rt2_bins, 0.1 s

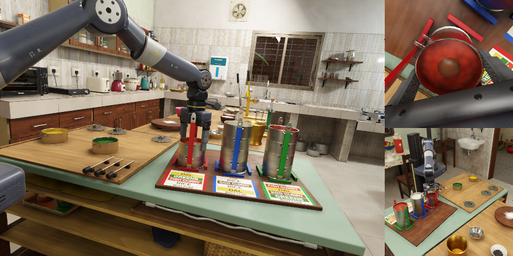R 453 -479 91, 0 0 -100, -69 -72 -1, 95. Base. Camera -318 -499 316, 98 3 -22, 5 -99 9

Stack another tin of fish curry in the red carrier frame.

0 128 128 128 128 128 128 0 128 128 128
